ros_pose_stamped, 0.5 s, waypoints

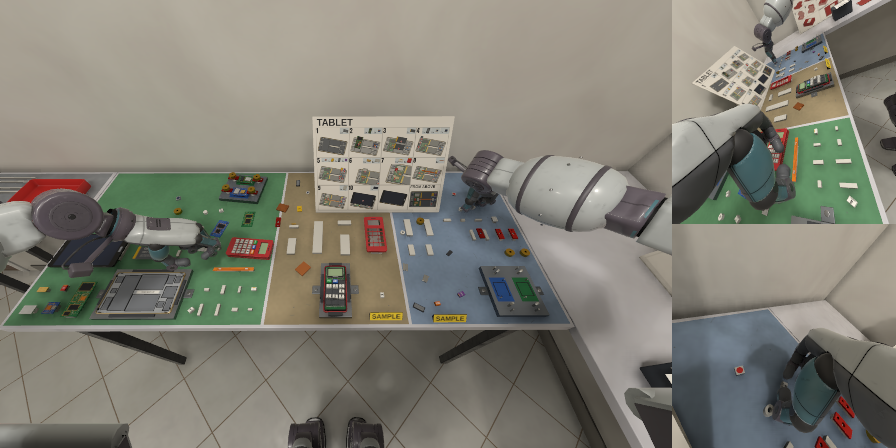R 696 -477 6, 0 0 -100, 43 -90 0, 7, tips 24 37 134, 27 75 135, 9 54 93. L 429 343 114, 0 0 -100, -44 90 0, 12, tips 24 -35 133, 26 -81 135, 9 -54 92. Base. Head 0 53. Camera 122 0 666, 60 0 -80, 0 -100 0
right_pose: {position: {x: 0.6963, y: -0.4768, z: 0.0060}, orientation: {x: -0.975, y: -0.221, z: -0.002, w: 0.001}}
right_gripper: {position: 0.0072}
right_thumb: {thumb_x: 0.0244, thumb_y: 0.0372, thumb_z: 0.1335}
right_index: {index_x: 0.0265, index_y: 0.0752, index_z: 0.1352}
right_middle: {middle_x: 0.0089, middle_y: 0.0543, middle_z: 0.0927}
left_pose: {position: {x: 0.4285, y: 0.3431, z: 0.1144}, orientation: {x: -0.229, y: 0.974, z: -0.002, w: 0.002}}
left_gripper: {position: 0.0118}
left_thumb: {thumb_x: 0.0238, thumb_y: -0.0352, thumb_z: 0.1331}
left_index: {index_x: 0.0259, index_y: -0.0806, index_z: 0.1354}
left_middle: {middle_x: 0.0089, middle_y: -0.0542, middle_z: 0.0923}
base: {forward: 0.0000, left: 0.0000, turn_left: 0.000}
head: {pan: 0.001, tilt: 0.921}

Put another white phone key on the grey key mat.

right_pose: {position: {x: 0.6964, y: -0.4766, z: 0.0023}, orientation: {x: -0.975, y: -0.223, z: -0.003, w: 0.001}}
right_gripper: {position: 0.0000}
right_thumb: {thumb_x: 0.0244, thumb_y: 0.0429, thumb_z: 0.1331}
right_index: {index_x: 0.0269, index_y: 0.0681, index_z: 0.1354}
right_middle: {middle_x: 0.0089, middle_y: 0.0543, middle_z: 0.0928}
left_pose: {position: {x: 0.4283, y: 0.3429, z: 0.1140}, orientation: {x: -0.229, y: 0.974, z: -0.002, w: 0.002}}
left_gripper: {position: 0.0121}
left_thumb: {thumb_x: 0.0238, thumb_y: -0.0353, thumb_z: 0.1330}
left_index: {index_x: 0.0252, index_y: -0.0805, index_z: 0.1352}
left_middle: {middle_x: 0.0090, middle_y: -0.0543, middle_z: 0.0920}
base: {forward: -0.0005, left: -0.0001, turn_left: 0.000}
